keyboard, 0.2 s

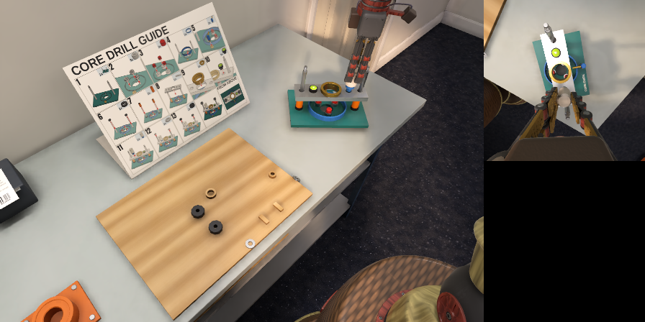R 294 551 741, 0 100 0, 19 0 98, 28. Camera 700, -1 78 62, 100 1 0

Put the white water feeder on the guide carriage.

> f7 w1 x9
